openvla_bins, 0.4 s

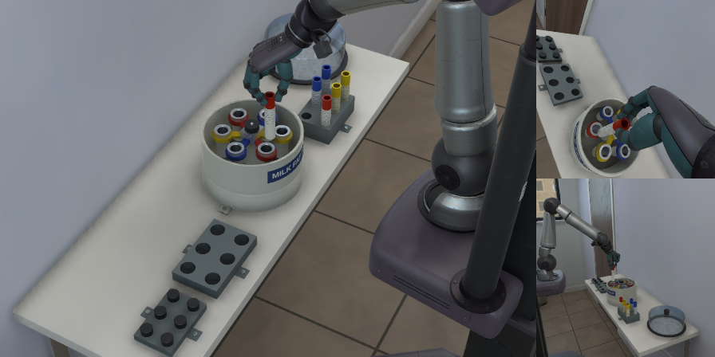R 3 -161 1724, 0 71 71, -99 8 -7, 13, tips 15 31 124, 24 59 125, 6 60 125, -10 42 56, -22 42 51. Base. Camera 1365, 0 -71 -71

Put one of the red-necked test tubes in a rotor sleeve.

127 132 129 128 128 128 0 128 128 128 128 128 128 128 128 128 128 128 128 128 128 128 128 128 128
